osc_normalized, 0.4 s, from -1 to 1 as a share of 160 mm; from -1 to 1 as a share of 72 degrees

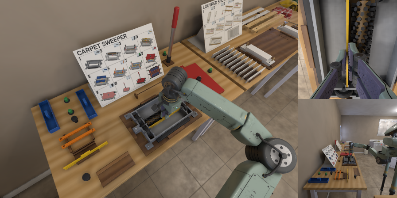R 686 -98 64, 1 0 -100, 94 34 1, 3. Base. Camera 371 85 694, 55 -17 -82, -26 -96 2

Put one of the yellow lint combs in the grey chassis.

[0.000, 0.000, -0.001, 0.000, 0.000, 0.000, 0.70, 0.000, 0.000, 0.000]
